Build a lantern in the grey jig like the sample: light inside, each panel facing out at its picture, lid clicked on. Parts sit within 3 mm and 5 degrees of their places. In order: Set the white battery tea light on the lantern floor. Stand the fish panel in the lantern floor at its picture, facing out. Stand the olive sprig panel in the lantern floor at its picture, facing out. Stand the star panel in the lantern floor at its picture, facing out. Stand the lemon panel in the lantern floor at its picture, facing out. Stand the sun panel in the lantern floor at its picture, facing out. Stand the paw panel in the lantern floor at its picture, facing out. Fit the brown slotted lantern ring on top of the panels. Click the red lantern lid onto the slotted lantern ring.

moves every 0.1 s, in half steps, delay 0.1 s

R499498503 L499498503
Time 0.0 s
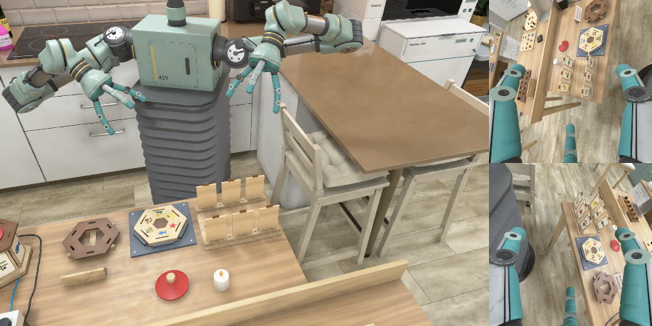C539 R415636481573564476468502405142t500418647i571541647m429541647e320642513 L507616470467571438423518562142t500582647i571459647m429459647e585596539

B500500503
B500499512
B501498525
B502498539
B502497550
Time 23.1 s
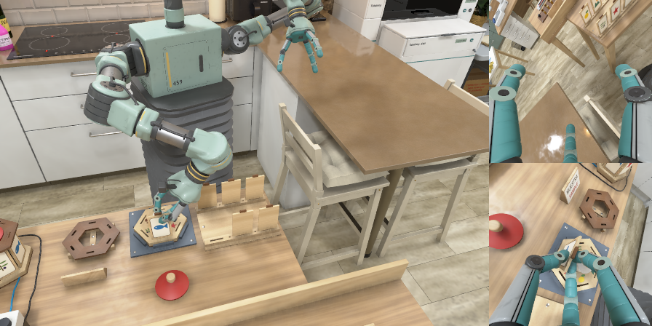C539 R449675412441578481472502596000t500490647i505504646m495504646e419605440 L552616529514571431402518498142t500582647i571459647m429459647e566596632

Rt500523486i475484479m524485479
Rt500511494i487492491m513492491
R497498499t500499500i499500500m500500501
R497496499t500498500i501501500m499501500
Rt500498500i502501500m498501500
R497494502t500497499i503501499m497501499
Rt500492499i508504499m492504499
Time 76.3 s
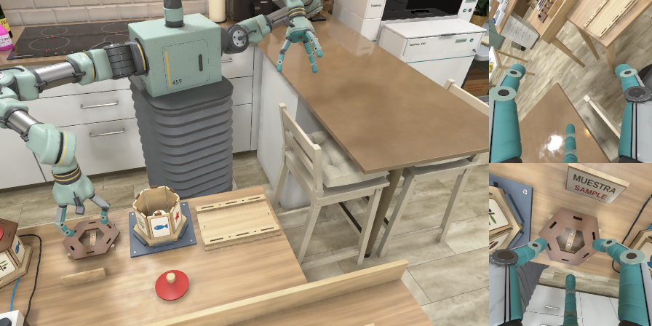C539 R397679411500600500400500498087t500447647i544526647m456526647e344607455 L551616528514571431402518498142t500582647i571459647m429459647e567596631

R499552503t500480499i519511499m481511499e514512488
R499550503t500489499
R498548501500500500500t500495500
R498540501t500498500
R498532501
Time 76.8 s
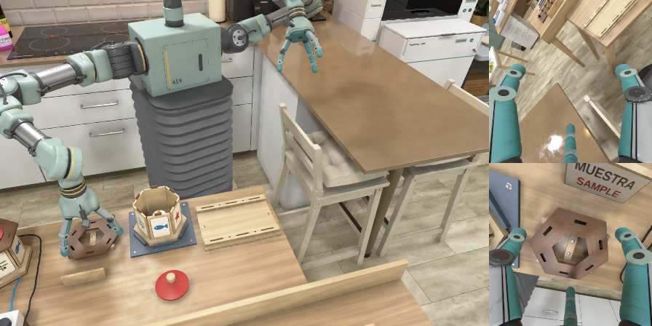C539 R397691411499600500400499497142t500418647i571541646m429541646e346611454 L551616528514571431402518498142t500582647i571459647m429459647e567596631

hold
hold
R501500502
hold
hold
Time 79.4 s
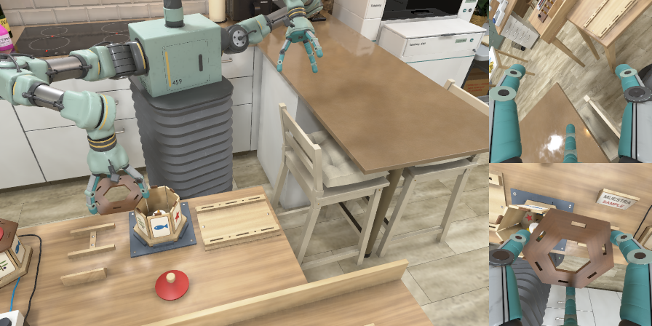C539 R427656418499600500400499505129t500426648i562536647m438536647e365593446 L551616528514571431402518498142t500582647i571459647m429459647e567596631

R596546534
R559558523501504497500i457474498m543474498
R527552511501502497500
R508532504
R499514503
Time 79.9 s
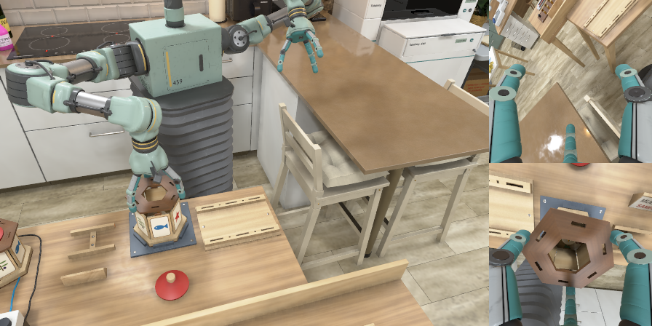C539 R443664424499600500400499508129t500425648i562535647m438536647e376596442 L552616528514571431402518498142t500582647i571459647m429459647e567596631

hold
hold
hold
hold
Rm542473498
R496498501
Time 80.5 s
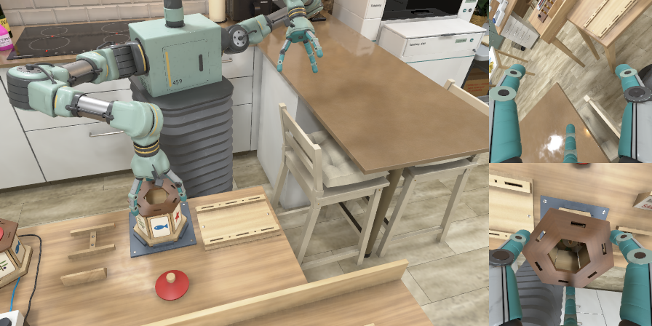C539 R443666424499600500400499508129t500425648i563535647m439535647e376597442 L552616529514571431402518498142t500582647i571459647m429459647e567596631

hold
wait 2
Rm542477497
R497498502500504500500
R494498502500508500500
R492498503500512500500
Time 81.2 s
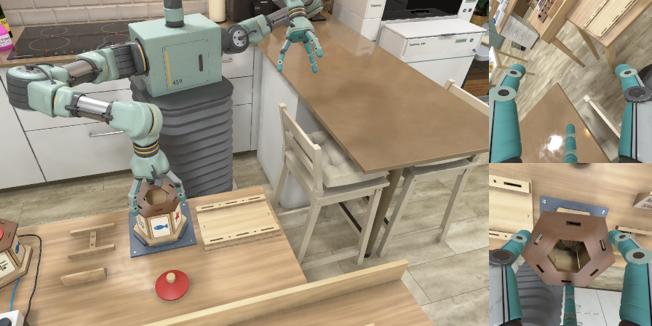C539 R443666424499600500400499509126t500426648i561534648m439533648e376597442 L552616528514571431402518498142t500582647i571459647m429459647e567596631

R495498503498512501500
R495498503
R497500502
R498504501
R498508501
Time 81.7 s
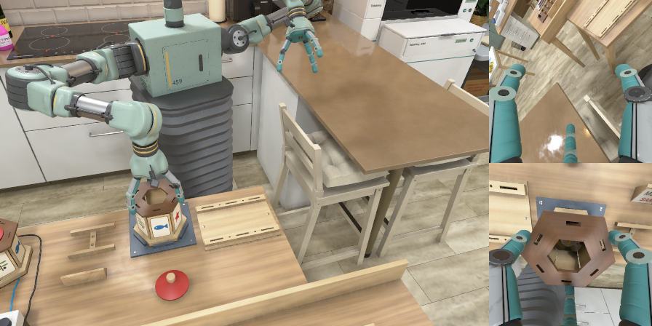C539 R442667424499600499401499515126t500426648i561534648m439533648e375598442 L551616529514571431402518498142t500582647i571459647m429459647e567596631

R498512501
R498512501
R498512501
R497510502
R497506502
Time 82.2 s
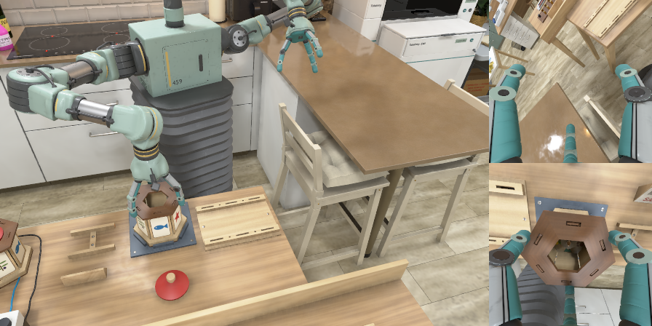C539 R442669424499600499401499515126t500426648i561534648m439533648e375599441 L551616528514571431402518498142t500582647i571459647m429459647e567596631

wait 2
Rt500520503i475485502m526486502
Rt500503501i496497501m504498501
R498498501t500499500i501501500m499501500
R498496501500500500500t500498500i502501500m498501500
Rt500497500i502502500m497501500
R498492501t500495500i505503501m495503501
R498480501t500494499i506504500m493505500
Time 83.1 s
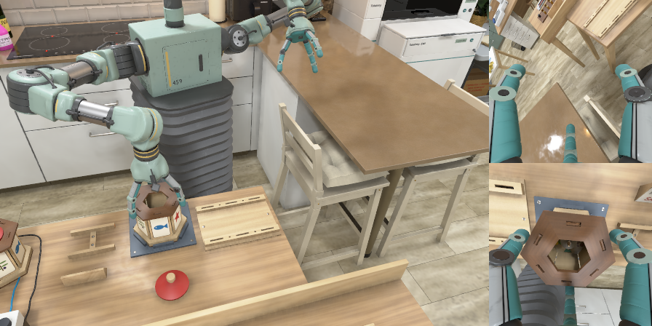C539 R442670424499600500401499515134t500422647i565536647m435535647e375599441 L552616528514571431402518498142t500582647i571459647m429459647e567596631

R498468501t500497499i504504499
R498462501i502502499
R498464501
R498474501m500501499
Ri501501500
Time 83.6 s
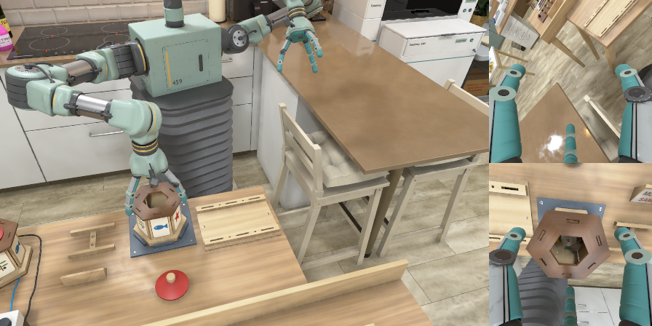C539 R442665424499600500401499515142t500418646i570540647m429540647e375597442 L551616529514571431402518498142t500582647i571459647m429459647e567596631

hold
hold
hold
R507490478t500509500i492496500m508496500
R517482450t500513500i489494500m511494500
R529476412496502498500t500512500m510494500
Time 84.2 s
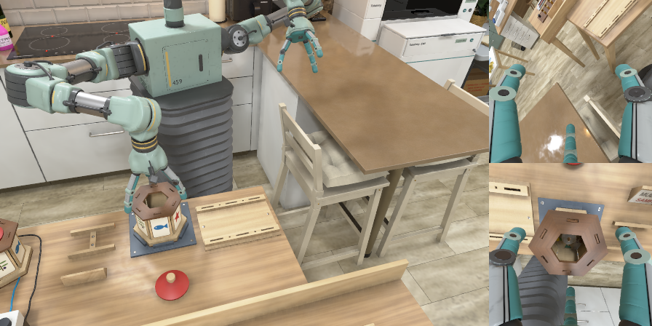C539 R443662422499600500401499515138t500423647i567539647m434538647e377595442 L551616529514571431402518498142t500582647i571459647m429459647e567596631

R539476384489504495500t500508500i491495499m510494500
R544484366481506494500t500506500i491495500m510494500
R547494359474508491500t500505500i490494500m510494500
R543516364472508490500t500505500i490494500m510494500
R539540376470508489500t500506500i490494500m510494500
